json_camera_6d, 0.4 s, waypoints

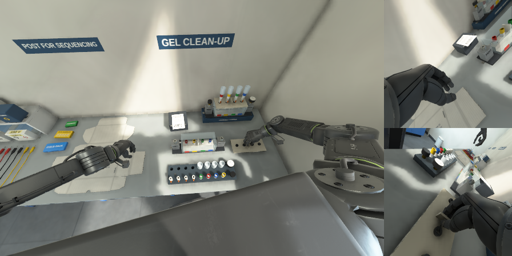R 345 96 776, 0 56 83, -100 6 -4, 4, tips 13 31 105, 20 47 106, 5 47 105, -8 33 55, -18 33 50. L -278 116 586, 0 56 83, -6 83 -56, 12, tips 12 -27 105, 20 -52 105, 6 -51 105, -8 -34 55, -18 -33 50. Base. Head -14 56. Camera 1531, 0 -56 -83
{"right": {"position": [0.345, 0.096, 0.776], "rotation": [0.069, 0.830, -0.554, -0.998, 0.058, -0.037], "gripper": 0.004, "thumb": [0.013, 0.031, 0.105], "index": [0.020, 0.047, 0.106], "middle": [0.005, 0.047, 0.105], "ring": [-0.008, 0.033, 0.055], "little": [-0.018, 0.033, 0.050]}, "left": {"position": [-0.278, 0.116, 0.586], "rotation": [0.998, 0.044, -0.034, -0.056, 0.828, -0.557], "gripper": 0.012, "thumb": [0.012, -0.027, 0.105], "index": [0.020, -0.052, 0.105], "middle": [0.006, -0.051, 0.105], "ring": [-0.008, -0.034, 0.055], "little": [-0.018, -0.033, 0.050]}, "base": [0.000, 0.000, 0.000], "head": [-0.244, 0.978]}

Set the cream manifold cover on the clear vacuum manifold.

{"right": {"position": [0.345, 0.084, 0.759], "rotation": [0.077, 0.825, -0.560, -0.997, 0.065, -0.042], "gripper": 0.000, "thumb": [0.014, 0.043, 0.100], "index": [0.019, 0.040, 0.103], "middle": [0.005, 0.042, 0.103], "ring": [-0.008, 0.033, 0.053], "little": [-0.017, 0.033, 0.048]}, "left": {"position": [-0.278, 0.116, 0.586], "rotation": [0.998, 0.044, -0.035, -0.056, 0.828, -0.557], "gripper": 0.013, "thumb": [0.012, -0.027, 0.105], "index": [0.020, -0.053, 0.106], "middle": [0.005, -0.053, 0.105], "ring": [-0.008, -0.034, 0.055], "little": [-0.018, -0.033, 0.049]}, "base": [0.000, 0.000, 0.000], "head": [-0.244, 0.978]}
